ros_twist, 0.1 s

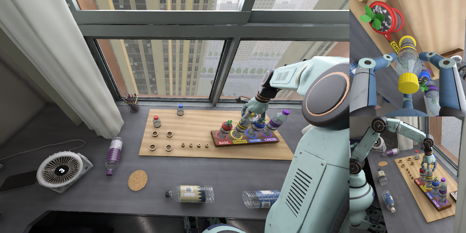R 487 -184 192, 0 0 -100, 58 -81 0, 56, tips 0 -35 147, 32 18 147, -31 18 147. Base. Camera 55 212 691, 67 1 -74, 2 -100 0

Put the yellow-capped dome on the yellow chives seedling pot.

twist: {linear: {x: 0.000, y: 0.000, z: 0.082}, angular: {x: 0.00, y: 0.00, z: 0.00}}
gripper: {position: 0.072}
thumb: {thumb_x: 0.000, thumb_y: -0.029, thumb_z: 0.000}
index: {index_x: 0.020, index_y: 0.012, index_z: 0.000}
middle: {middle_x: -0.020, middle_y: 0.012, middle_z: 0.000}
cmd_vel: {linear: {x: 0.000, y: 0.000}, angular: {z: 0.00}}
